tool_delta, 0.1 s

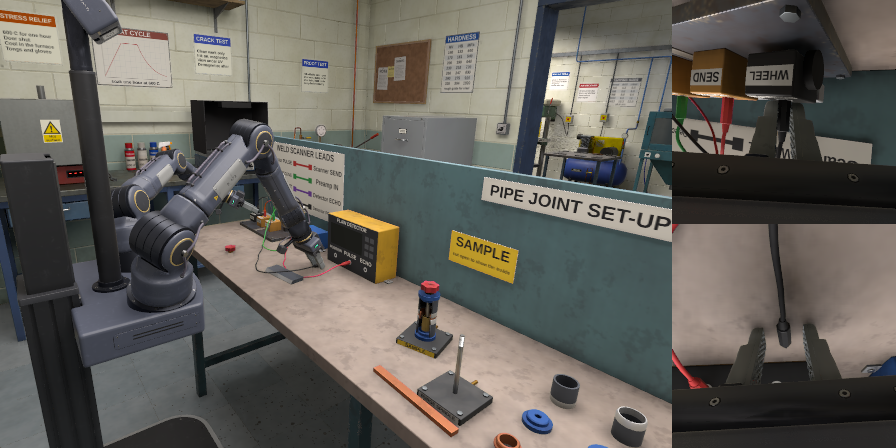R -50 536 1324, 37 87 33, -67 0 74, 34. L -358 481 1823, 87 48 11, -13 1 99, 10. Base. Camera 1401, 1 28 96, 100 -3 0

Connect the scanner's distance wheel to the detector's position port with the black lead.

R500500501500500500467 L502499500500501500490 B500500500
